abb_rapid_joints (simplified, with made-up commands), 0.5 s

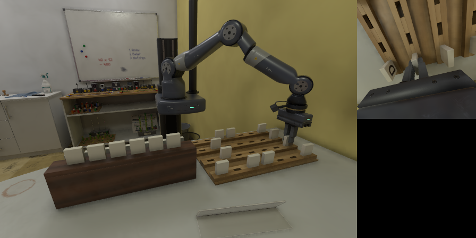R joints -42 73 49 0 59 -53, 509 412 51, -1 0 -100, -100 -9 1, 12. Torso joints 534. Base. Camera 1018 -149 359, -93 17 -32, 19 98 -3
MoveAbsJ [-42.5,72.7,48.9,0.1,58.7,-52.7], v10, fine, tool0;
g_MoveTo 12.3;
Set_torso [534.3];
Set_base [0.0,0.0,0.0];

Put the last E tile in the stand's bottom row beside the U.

MoveAbsJ [-39.6,61.3,58.6,0.1,60.3,-55.5], v200, fine, tool0;
g_MoveTo 0.0;
